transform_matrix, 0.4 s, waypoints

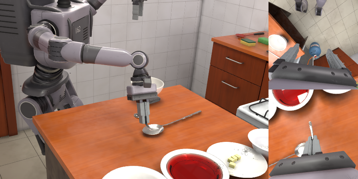R 583 -529 94, 20 -30 -93, -81 -59 1, 5. L 404 120 322, 0 0 -100, 0 100 0, 94. Camera 747 -1525 650, -19 90 -40, 97 22 5
right matrix: 0.552 -0.808 0.204 0.583 -0.751 -0.589 -0.299 -0.529 0.362 0.012 -0.932 0.094; gripper: 0.005
left matrix: -1.000 -0.002 0.000 0.404 -0.002 1.000 -0.001 0.120 0.000 -0.001 -1.000 0.322; gripper: 0.094

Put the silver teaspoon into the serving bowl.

right matrix: 0.488 -0.797 0.356 0.574 -0.642 -0.604 -0.473 -0.370 0.592 0.003 -0.806 0.144; gripper: 0.000
